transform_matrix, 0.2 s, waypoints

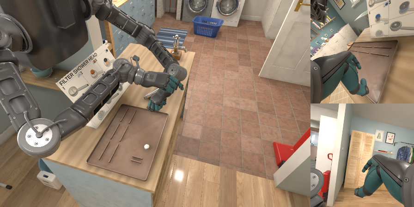R 545 32 299, 56 39 -73, 83 -21 52, 38, tips 15 10 124, 15 83 125, 6 44 74, -10 40 66. L 447 95 83, 0 -1 -100, 51 86 -1, 21, tips 17 -22 106, 17 -72 107, 6 -43 74, -10 -40 66. Base. Camera 696 -547 784, -27 67 -69, 93 38 0
right matrix: -0.052 0.826 0.561 0.545 0.894 -0.212 0.394 0.032 0.445 0.522 -0.728 0.299; gripper: 0.038; thumb: 0.015 0.010 0.124; index: 0.015 0.083 0.125; middle: 0.006 0.044 0.074; ring: -0.010 0.040 0.066
left matrix: -0.861 0.508 -0.005 0.447 0.508 0.861 -0.009 0.095 -0.001 -0.010 -1.000 0.083; gripper: 0.021; thumb: 0.017 -0.022 0.106; index: 0.017 -0.072 0.107; middle: 0.006 -0.043 0.074; ring: -0.010 -0.040 0.066
base: 0.000 0.000 0.000

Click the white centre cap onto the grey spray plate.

right matrix: -0.075 0.797 0.599 0.565 0.898 -0.206 0.387 0.009 0.433 0.567 -0.701 0.318; index: 0.015 0.084 0.125
left matrix: -0.934 0.358 0.002 0.453 0.358 0.934 -0.017 0.055 -0.008 -0.016 -1.000 0.081; thumb: 0.016 -0.022 0.106; index: 0.016 -0.072 0.107
